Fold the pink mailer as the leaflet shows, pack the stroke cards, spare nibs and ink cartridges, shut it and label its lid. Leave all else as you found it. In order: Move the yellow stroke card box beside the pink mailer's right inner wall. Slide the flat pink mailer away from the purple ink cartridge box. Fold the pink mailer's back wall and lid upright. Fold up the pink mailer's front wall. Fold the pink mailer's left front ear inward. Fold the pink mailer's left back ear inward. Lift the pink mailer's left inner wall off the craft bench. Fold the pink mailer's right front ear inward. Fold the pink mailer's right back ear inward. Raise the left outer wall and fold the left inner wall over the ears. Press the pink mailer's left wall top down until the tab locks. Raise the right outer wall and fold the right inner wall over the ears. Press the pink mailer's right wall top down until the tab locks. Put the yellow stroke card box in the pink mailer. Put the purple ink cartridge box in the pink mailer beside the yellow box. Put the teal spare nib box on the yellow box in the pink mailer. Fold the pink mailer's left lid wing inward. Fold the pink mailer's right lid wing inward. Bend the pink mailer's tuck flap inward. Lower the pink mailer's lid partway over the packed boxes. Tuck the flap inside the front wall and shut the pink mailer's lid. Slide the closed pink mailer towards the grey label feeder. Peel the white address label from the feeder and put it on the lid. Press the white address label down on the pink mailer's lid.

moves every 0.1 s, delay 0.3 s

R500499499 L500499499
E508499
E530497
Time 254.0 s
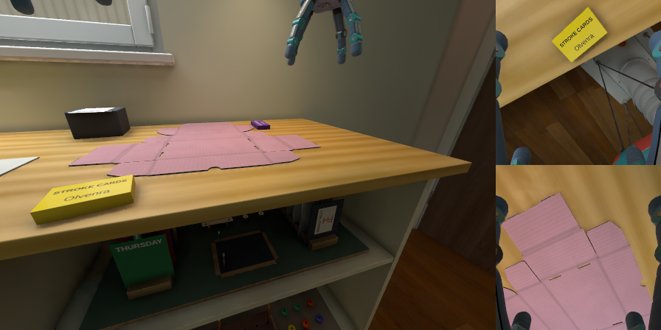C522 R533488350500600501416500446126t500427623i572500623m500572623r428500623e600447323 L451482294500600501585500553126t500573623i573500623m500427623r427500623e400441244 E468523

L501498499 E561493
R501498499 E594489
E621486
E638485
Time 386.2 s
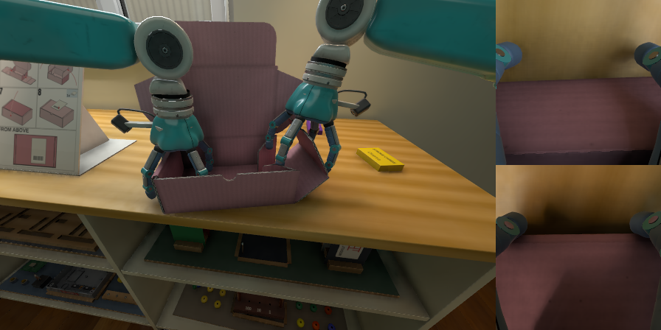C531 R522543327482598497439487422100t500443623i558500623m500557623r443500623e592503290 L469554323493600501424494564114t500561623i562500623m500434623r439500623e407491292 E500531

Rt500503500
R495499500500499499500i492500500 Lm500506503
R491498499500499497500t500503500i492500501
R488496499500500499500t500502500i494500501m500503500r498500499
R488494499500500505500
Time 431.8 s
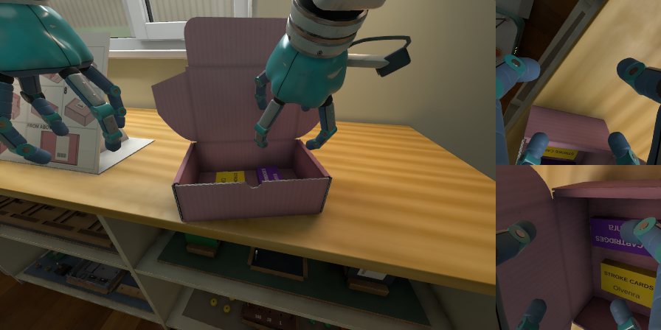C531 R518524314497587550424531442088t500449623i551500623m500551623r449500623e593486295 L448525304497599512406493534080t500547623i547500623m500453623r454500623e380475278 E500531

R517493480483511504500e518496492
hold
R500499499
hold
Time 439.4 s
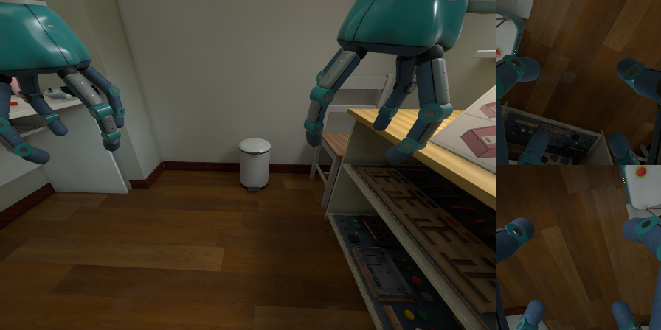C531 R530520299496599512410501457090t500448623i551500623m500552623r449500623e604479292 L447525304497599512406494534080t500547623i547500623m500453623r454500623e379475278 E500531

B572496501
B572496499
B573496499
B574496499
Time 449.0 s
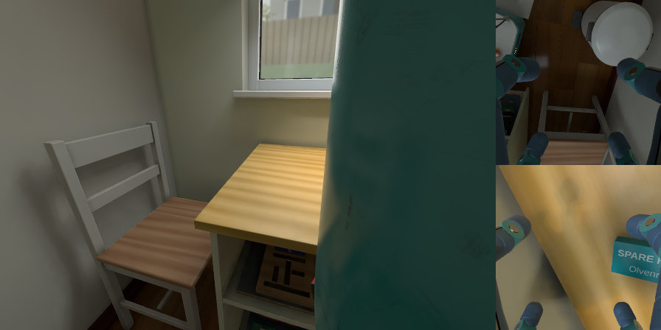C522 R609545416529591531405530502095t500446623i555500623m500554623r445500623e582451344 L407528219488599504424494436080t500547623i547500623m500453623r454500623e395479146 E440522

R500499499
R500500499
R500499499
R500499499
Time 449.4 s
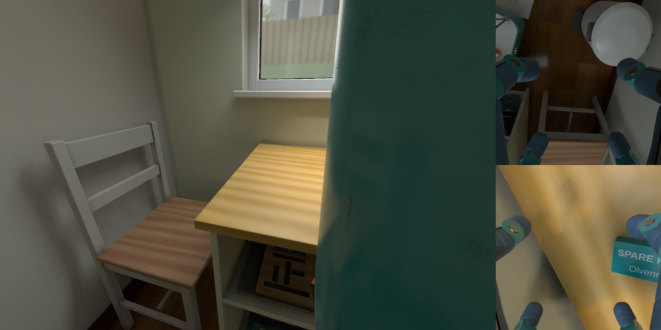C522 R609545416529591531405530502095t500446623i555500623m500554623r445500623e582451344 L407528219488599504424494436080t500547623i547500623m500453623r454500623e395479146 E440522

hold
hold
R490506494t500504500i496500500m500495500r504500500
R481514490500499500500t500512500i484500500m500483500r516500500
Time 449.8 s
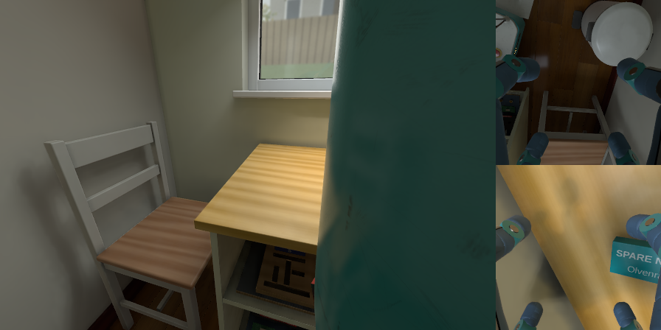C522 R608545416529591531405530502095t500446623i555500623m500554623r445500623e582451344 L407528219488599504424494436080t500547623i547500623m500453623r454500623e395479146 E440522

R485519494t500505500i495500500m500494500r505500500
R494522500i495500500m500496500r505500500
R500519502t500498500
R502514501t500501500
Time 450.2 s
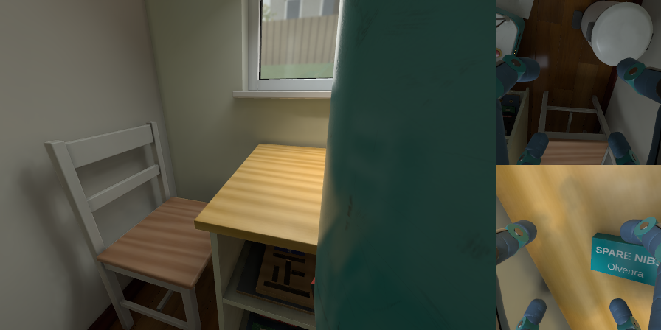C522 R603551413529591531405530501077t500454623i546500623m500544623r454500623e581452345 L407528219488599504424494436080t500547623i547500623m500453623r454500623e395479147 E440522

R501507500t500503500
Rt500508499i487500498m500488498r513500498
Rt500520496i471500493m500472493r529500492
Rt500499500i503500500m500503501r498500500
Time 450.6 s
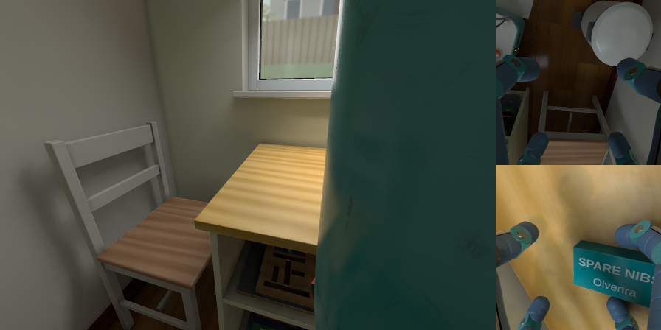C522 R603557414529591531405530501078t500453623i545500623m500544623r455500623e580456348 L407528219488599504424494436080t500547623i547500623m500453623r454500623e395479147 E440522

Rt500494501i512500502m500512502r488500502
Ri515500502m500515502
R500500500i511500501m500512501
R500500500i509500500m500511500
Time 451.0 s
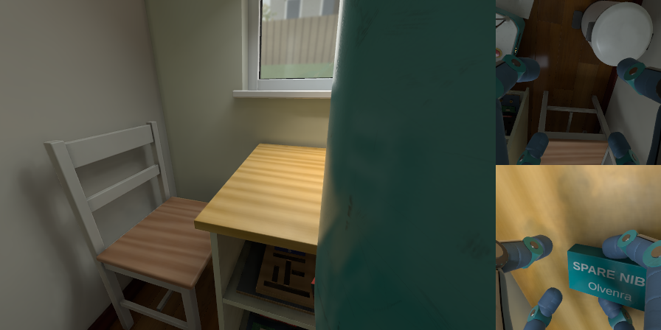C522 R603557414529591531405530501065t500459623i538500622m500538622r463500623e580456348 L407528219488599504424494436080t500547623i547500623m500453623r454500623e395479146 E440522

Rt500499500i508500500m500510500
Ri507500500
R499502500
hold
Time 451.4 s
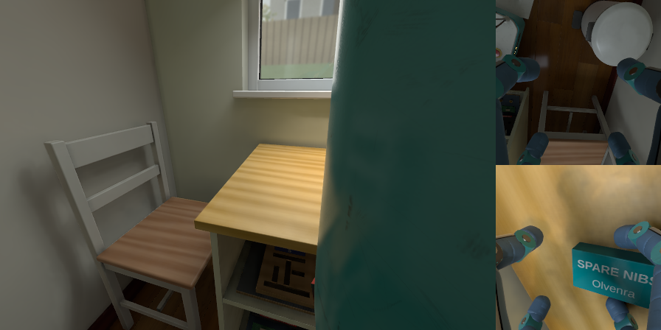C522 R603557414529591531405530501075t500456623i545500623m500545623r456500623e580456348 L407528219488599504424494436080t500547623i547500623m500453623r454500623e395479146 E440522

R499501500t500509500i493500501m500493501r508500500
R499499500t500512500i488500500m500488501r512500500
R499498499t500512500i488500500m500488500r512500500
R499498499t500512500i488500500m500488500r512500500
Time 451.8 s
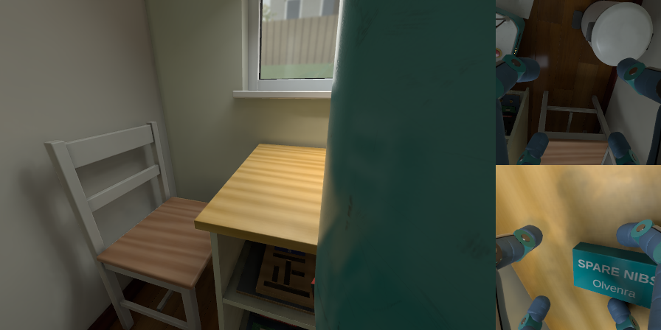C522 R603557414529591531405530501074t500457623i546500623m500545623r457500623e580456348 L407528219488599504424494436080t500547623i547500623m500453623r454500623e395479147 E440522

R498499498t500505500i488500500m500488500r505500500
R499500498t500505500i499500500m500499500r506500500
R499500498t500502499i497500498m500497498r503500499
R499500498t500504498i493500497m500493497r506500498
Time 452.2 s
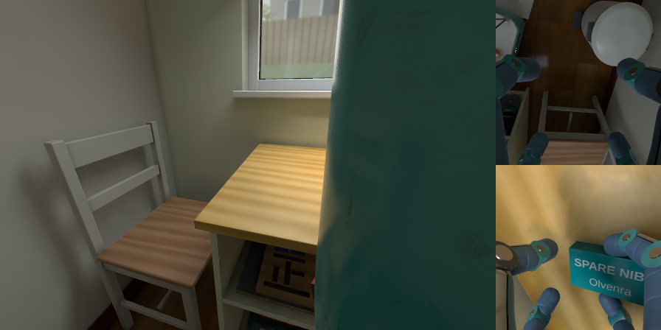C522 R602557414529591531405530501047t500472623i533500624m500533624r471500623e580456348 L407528219488599504424494436080t500547623i547500623m500453623r454500623e395479146 E440522

Rt500503499i492500498
hold
R498494497
R495484494
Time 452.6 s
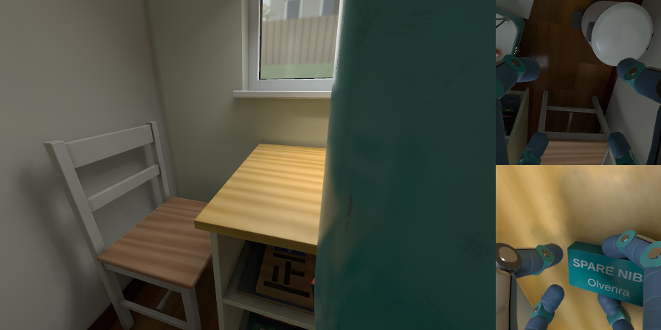C522 R602557413529591531405530501043t500476622i533500623m500532623r476500622e580455347 L407528219488599504424494436080t500547623i547500623m500453623r454500623e395479146 E440522

R486476491500498500500
R474472489500496500500
R463472491500493500500
R453476494500490500500
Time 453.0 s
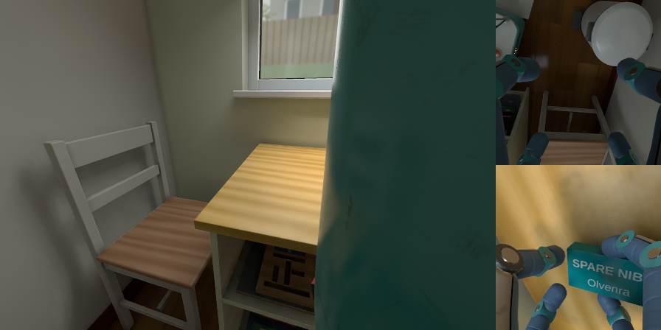C522 R599551411528591531405530500042t500477622i533500623m500532623r477500622e581450344 L407528219488599504424493436080t500547623i547500623m500453623r454500623e395479146 E440522

R448480496500488500500
R446482495499487501500e503494494
R446485492499487501500
R446489489500487500500
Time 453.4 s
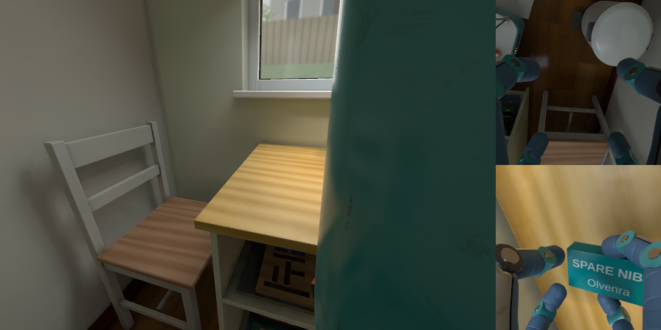C522 R582542408525590535405530489042t500477622i533500623m500532623r477500621e582443340 L407528219488599504424493436080t500547623i547500623m500453623r454500623e395479146 E440522

R446492485500487500500
R446495483500486501500
R447496480500486501500
R448495477499486500500
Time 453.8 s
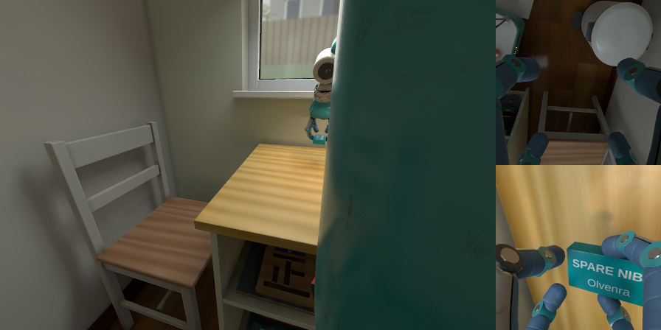C522 R555536402516590539410530467042t500477622i533500623m500532623r477500621e582441339 L407528219488599504424493436080t500547623i547500623m500453623r454500623e395479146 E440522

R450495474499486500500
R452495471500485500500
R453494469500484501500
R455494466500485501500
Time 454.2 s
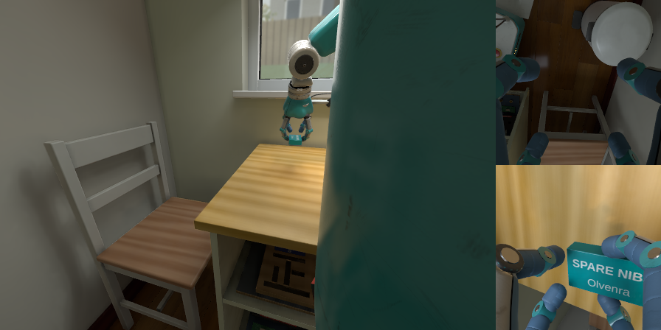C522 R534534394509591541418530451042t500477622i533500623m500532623r477500621e581443341 L407528219488599504424493436080t500547623i547500623m500453623r454500623e395479146 E440522

R456494465500485500500
R456494464499485500500
R456495464499485500500
R456495464500485500500
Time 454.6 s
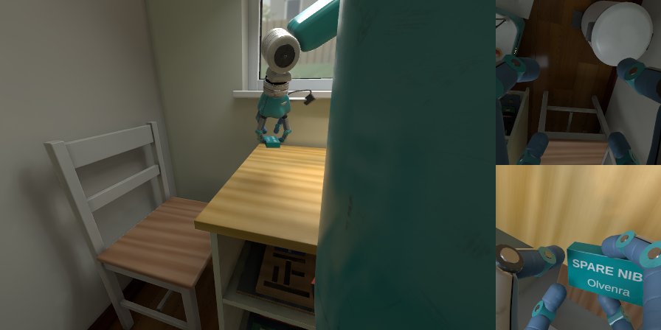C522 R511531377497590543434530431042t500477622i533500623m500532623r477500621e577450347 L407528219488599504424494436080t500547623i547500623m500453623r454500623e395479146 E440522

R457494464500485500500
R458494462499485501500e467530518
R460495461499485501500e462527515
R461495460500485500500e456527513
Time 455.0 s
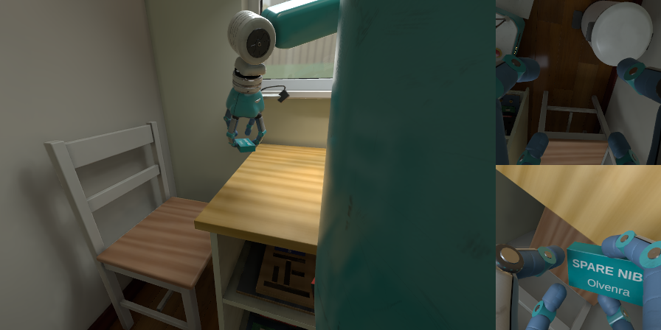C522 R493529363489591541450531419042t500477622i533500623m500532623r477500621e570460354 L407528219488599504424494436080t500547623i547500623m500453623r454500623e395479146 E440522

R463495460500485500500
R465495459500486500500
R466495458500487500500
R466495457500486500500
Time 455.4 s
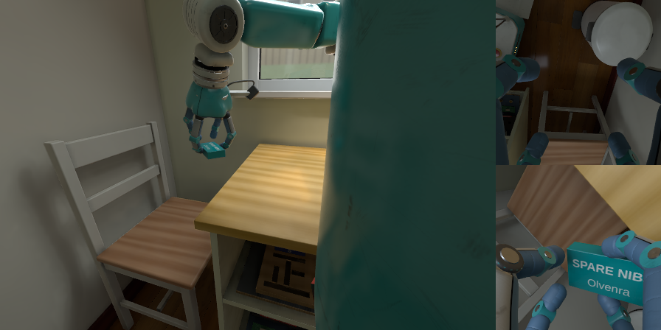C522 R473527343479591536472530409042t500477622i533500623m500532623r477500621e547476362 L407529219488599504424493436080t500547623i547500623m500453623r454500623e395479146 E440522

R466496457499486500500
R467495457499486501500
R467495457500486501500
R467495456500486500500
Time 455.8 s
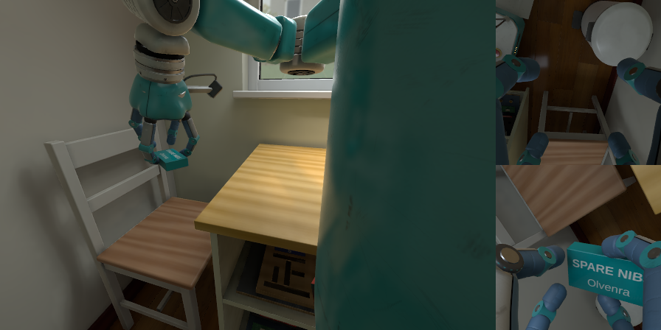C522 R458526324472591531492530405042t500477622i533500623m500532623r477500621e523484360 L407529219488599504424493436080t500547623i547500623m500453623r454500623e395479146 E440522

R467495456500487500500
R467495457500486500500
R476496467499489500500
R490497484
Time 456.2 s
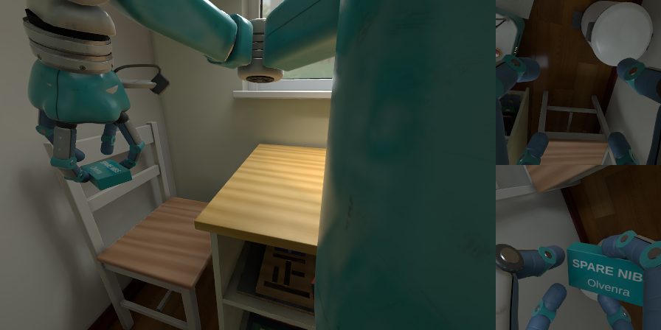C522 R445524307466591525510530405042t500477622i533500623m500532623r477500621e507486354 L407529219488599504424493436080t500547623i547500623m500453623r454500623e395479146 E440522

R499498497500499501500
R501499500
hold
hold
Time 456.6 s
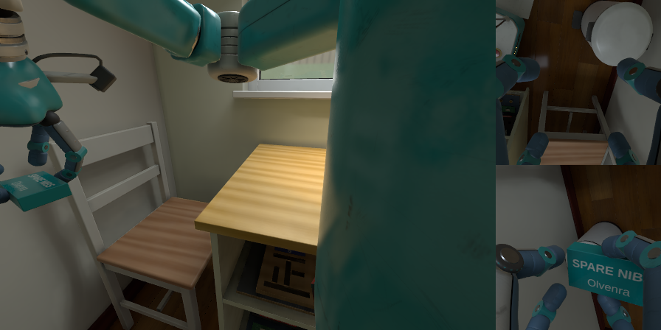C522 R436523296464591521522530407042t500477622i533500623m500532623r477500621e494487346 L407529219488599504424493436080t500547623i547500623m500453623r454500623e395479146 E440522

hold
hold
hold
hold
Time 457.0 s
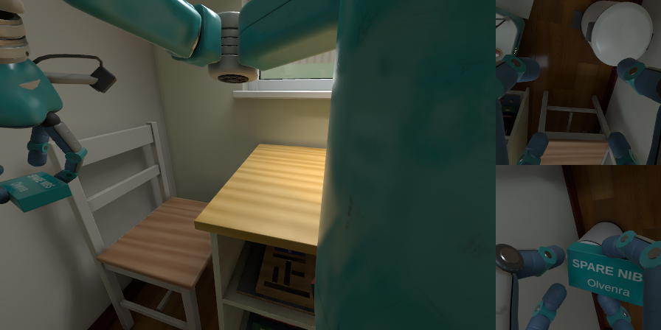C522 R436523296463591521522530407042t500477622i533500623m500532623r477500621e494487346 L407529219488599504424494436080t500547623i547500623m500453623r454500623e395479146 E440522

hold
hold
B498500500
B494500501
